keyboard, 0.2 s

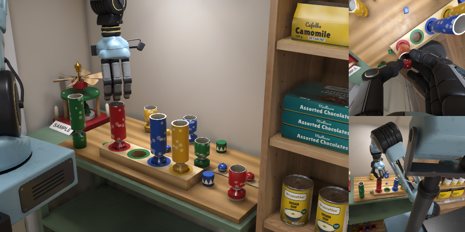R -189 477 1375, 4 99 -13, 26 -14 -96, 16, tips 0 -19 175, 30 14 177, 0 20 179, -30 12 177. Camera 717, 0 38 93, 100 1 0

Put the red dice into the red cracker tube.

> a1 f1 s1 x15 middle 0 -1 -1
